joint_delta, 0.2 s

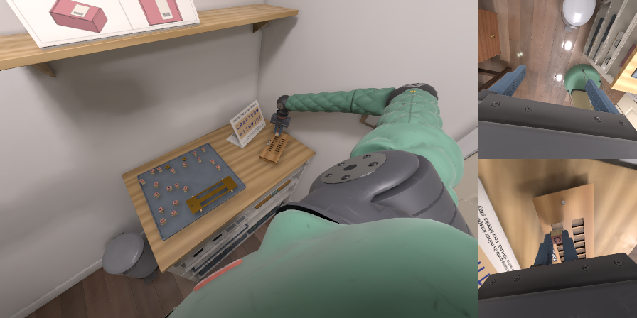R joints 35 82 -59 89 84 -65 73, 607 -762 78, 0 0 -100, -92 -39 0, 18. L joints -9 83 3 128 80 -90 37, 522 505 285, 0 0 -100, 0 -100 0, 110. Torso joints 827. Base. Head -38 49. Camera 119 -50 782, 51 -40 -76, -62 -78 0

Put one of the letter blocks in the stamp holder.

R499496500492500500501491 L499500501500500500500500 B500500500 E501500
